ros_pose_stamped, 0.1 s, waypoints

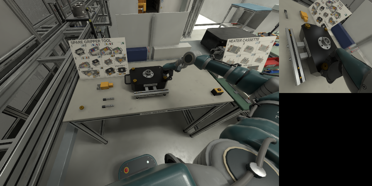R 553 -350 954, 0 2 -100, 86 51 1, 14, tips 14 27 124, 15 66 125, 7 45 70, -10 42 62, -22 40 56. Base. Head -17 52. Camera 125 -28 1421, 59 -18 -79, -29 -96 0
pose: {position: {x: 0.5527, y: -0.3496, z: 0.9543}, orientation: {x: -0.494, y: -0.870, z: -0.011, w: 0.006}}
gripper: {position: 0.0137}
thumb: {thumb_x: 0.0138, thumb_y: 0.0270, thumb_z: 0.1243}
index: {index_x: 0.0154, index_y: 0.0665, index_z: 0.1255}
middle: {middle_x: 0.0066, middle_y: 0.0449, middle_z: 0.0701}
ring: {ring_x: -0.0103, ring_y: 0.0416, ring_z: 0.0624}
little: {little_x: -0.0218, little_y: 0.0402, little_z: 0.0560}
base: {forward: 0.0000, left: 0.0000, turn_left: 0.000}
head: {pan: -0.295, tilt: 0.908}

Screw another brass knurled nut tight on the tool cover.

pose: {position: {x: 0.5529, y: -0.3496, z: 0.9550}, orientation: {x: -0.494, y: -0.869, z: -0.011, w: 0.006}}
gripper: {position: 0.0173}
thumb: {thumb_x: 0.0078, thumb_y: 0.0250, thumb_z: 0.1243}
index: {index_x: 0.0204, index_y: 0.0685, index_z: 0.1255}
middle: {middle_x: 0.0066, middle_y: 0.0448, middle_z: 0.0692}
ring: {ring_x: -0.0104, ring_y: 0.0416, ring_z: 0.0616}
little: {little_x: -0.0210, little_y: 0.0403, little_z: 0.0551}
base: {forward: 0.0008, left: -0.0004, turn_left: 0.000}
